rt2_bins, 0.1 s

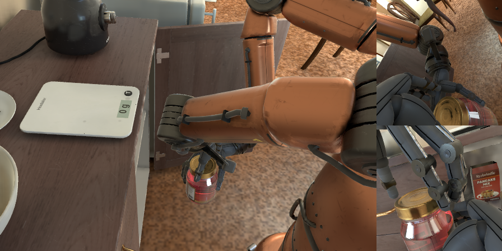R 418 -142 258, 33 84 -43, 93 -37 -2, 61, tips 13 3 105, 17 76 105, 3 77 106, -11 75 102. L 414 -139 328, -1 0 -100, 57 82 0, 80, tips 13 8 104, 17 -84 106, 4 -85 105, -10 -85 102. Camera 545 310 845, -13 -73 -67, -99 11 7

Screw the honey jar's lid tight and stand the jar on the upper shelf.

0 128 128 128 128 128 128 109 128 128 128 128 128 128 128 128 128 128 128 128 128 128 127 129 127 154 7 128 128 128 128 128 128 128 128 128 128 128 128
